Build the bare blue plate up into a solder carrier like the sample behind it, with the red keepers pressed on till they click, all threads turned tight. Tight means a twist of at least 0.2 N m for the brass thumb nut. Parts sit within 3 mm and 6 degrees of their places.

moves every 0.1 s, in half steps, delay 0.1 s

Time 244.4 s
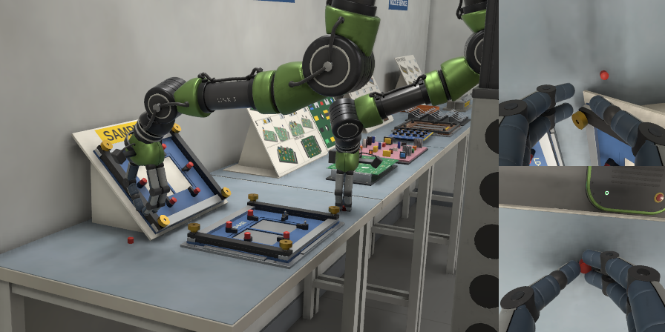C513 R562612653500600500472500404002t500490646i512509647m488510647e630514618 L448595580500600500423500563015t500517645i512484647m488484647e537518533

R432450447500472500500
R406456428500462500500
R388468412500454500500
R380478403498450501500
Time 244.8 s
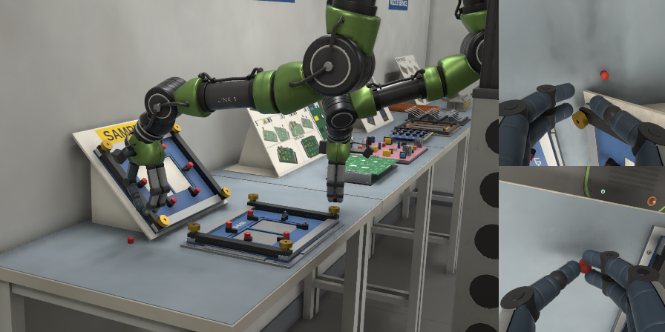C513 R553604646500600501484501401002t500490646i512509647m488510647e629515623 L448595580500600500423500563015t500517645i512484647m488484647e537518533

R380488403498450501500
R389494407498450501500
R406500422498454501500 L502498499
R426504437498458501500
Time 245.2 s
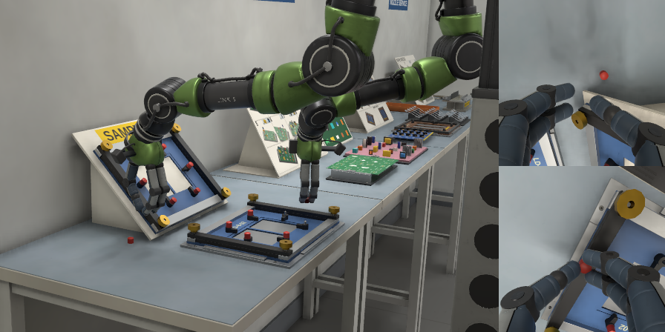C513 R533602631500600501512501401002t500490646i512509647m488510647e616518628 L448595580500600500423500563015t500517645i512484647m488484647e538518533

R449504459498470501500
R472502477498482501500
hold
R498500496
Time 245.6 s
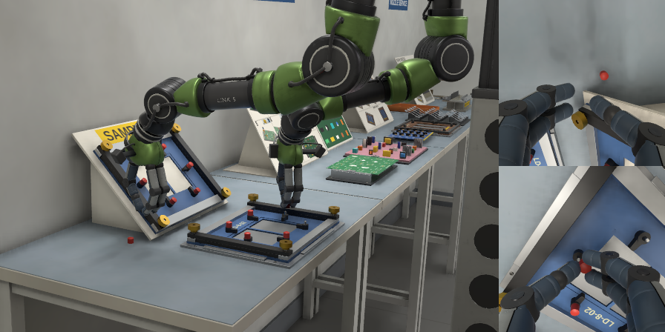C513 R523602623500600500530500405002t500490646i512509647m488510647e607519627 L448595580500600500423500563015t500517645i512484647m488484647e538518533

hold
hold
R501500502
R501500506
R500502511
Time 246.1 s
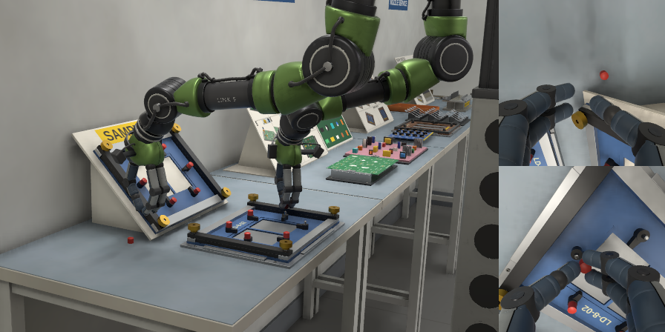C513 R522603623500600500532500405002t500490646i512509647m488510647e607519627 L448595580500600500423500563015t500517645i512484647m488484647e538518533

R501504513
R502506510
R501506508
R502508504
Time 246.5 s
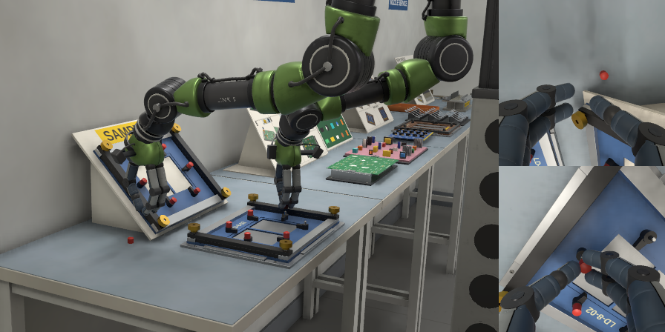C513 R522603624500600500532500405002t500490646i512509647m488510647e607519627 L448595580500600500423500563015t500517645i512484647m488484647e537518533

R501508502
R502510499
R502510499
R502510499
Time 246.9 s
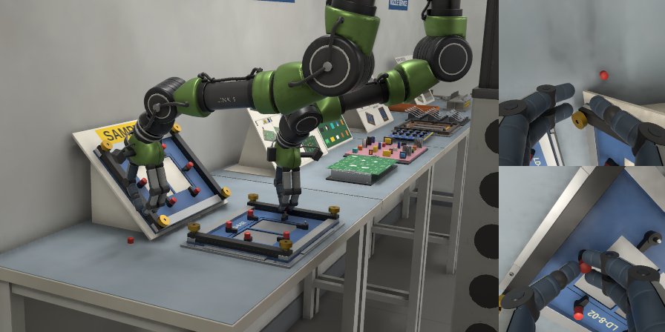C513 R522605625500600500532500405002t500490646i512509647m488510647e607519627 L448595580500600500423500563015t500517645i512484647m488484647e537518533

R502510499
R502508499
R502506499
hold
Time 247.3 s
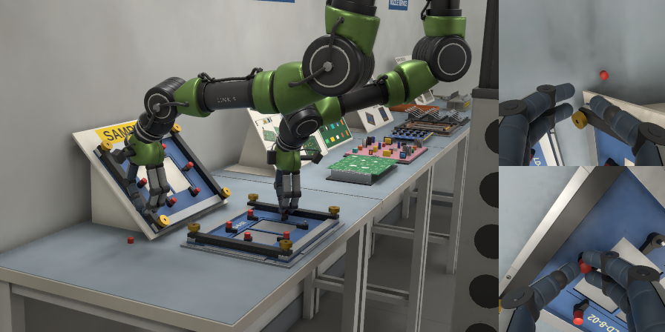C513 R522607625500600500532500405002t500490646i512509647m488510647e606519626 L448595580500600500423500563015t500517645i512484647m488484647e537518533

hold
hold
R502498499t500504499i500496499 L493508503t500501500i500499500m500499500
Rt500501500i500499500m500499500 L483516510
R502496499t500499500i500501500m500501500 L468528517
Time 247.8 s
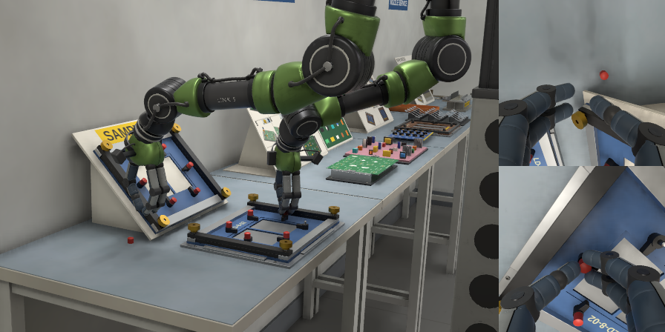C513 R522607625500600500532500405002t500490646i512509647m488509647e606519626 L448595580500600500423500563016t500517645i512484647m488484647e537518533

R500496500t500498500i500502500m500502500 L459536521t500501500
R500492500t500497500i500503500m500504500 L461534520
R502486499t500496500i500504500m500505500 L468526517500498500500
R503480497t500494499i500507499m500506499 L483514510
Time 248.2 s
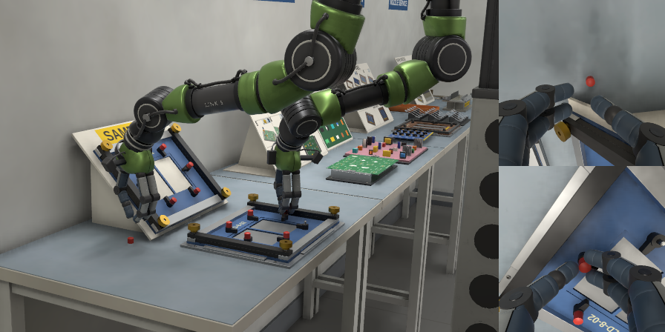C513 R522606625500600500532500405006t500488646i512512648m488511647e606519626 L442601583500600500423500563018t500518645i512483647m488483647e529516537

R506478493t500496499i500505499
R507482486i500503500m500502500
R510490478
R510496474i500499500
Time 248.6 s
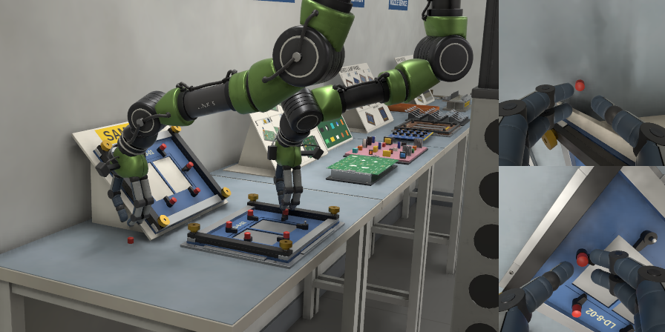C513 R523603624500600500532500405017t500483645i512517647m488517646e608519627 L439603584500600500422500563018t500518645i512483647m488483647e526515539

R509502476
R506506484
R505510491
R503514497
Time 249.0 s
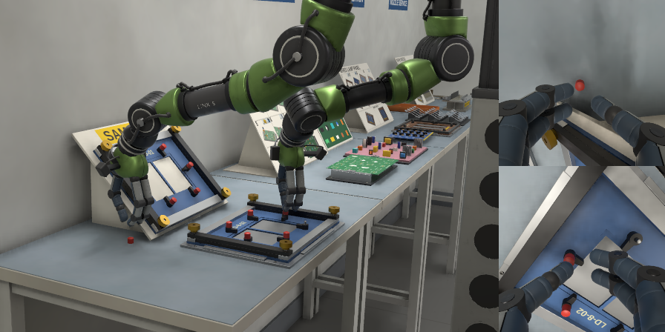C513 R524603620500600500532500405017t500483645i512517647m488517647e608519627 L439603584500600500422500563018t500518645i512483647m488483647e526515539

R502516499
R502518499
R502520499t500499501
hold
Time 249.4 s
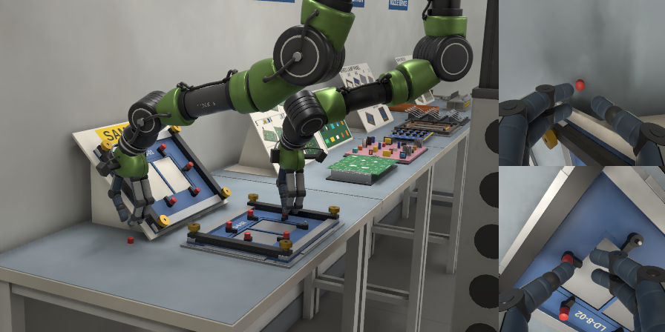C513 R524605620500600500532501405016t500484644i512516647m488517647e607519627 L439602584500600500422500563018t500518645i512483647m488483647e526515539

R503516497t500498502
R503506497t500497503
R503492497
R503478501t500497503
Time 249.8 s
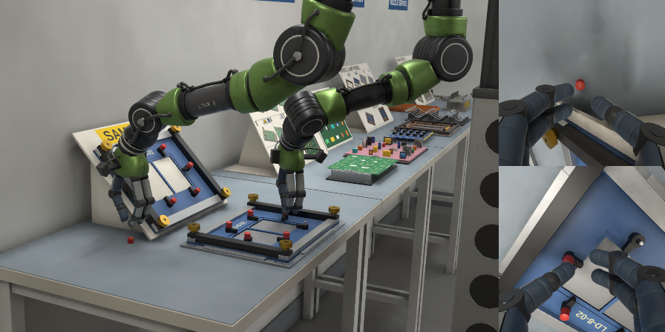C513 R524605620499600501531501405015t500484644i512516647m488517647e607519627 L439603585500600500422500563018t500518645i512483647m488483647e525514539

R505468511t500497502
R510458542500510500500t500499500
R519456577500520500500t500501499
R526460611500528500500
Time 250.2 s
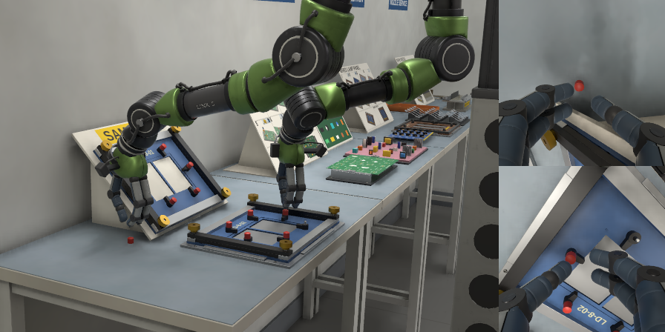C513 R524601622500600500531500405019t500481647i512516647m488517647e609519627 L439603584500600500422500563018t500518645i512483647m488483647e526515539

R527466630500532500500t500501499
R529472638502534499500
R528478641502534499500
R526482633503534501500
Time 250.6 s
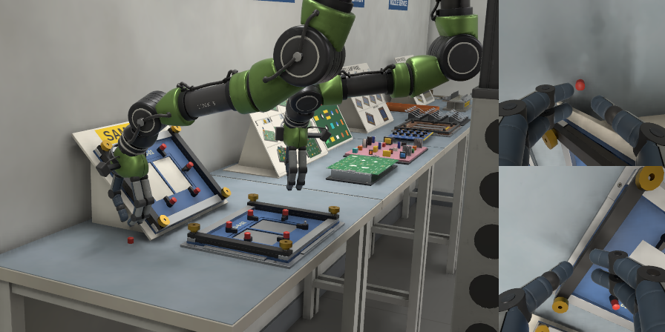C513 R528595641500600499514499401017t500482646i512516647m488517647e614518625 L439603584500600500422500563018t500518645i512483647m488483647e526515539

R525484620503532501500
R522486598503530501500
R516488576502524499500
R510492548502518499500
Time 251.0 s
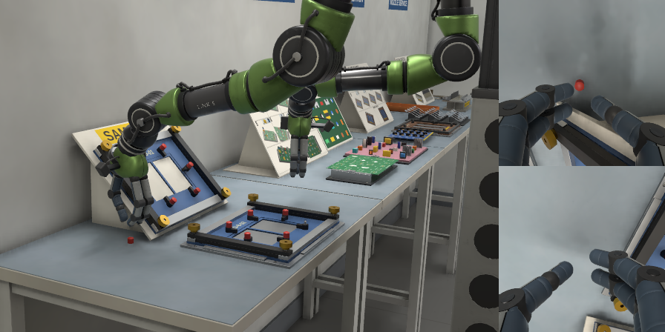C513 R532592661500600499496499400017t500482646i512516647m488517647e613518622 L439603585500600500422500563018t500518645i512483647m488483647e526515539

hold
hold
hold
hold
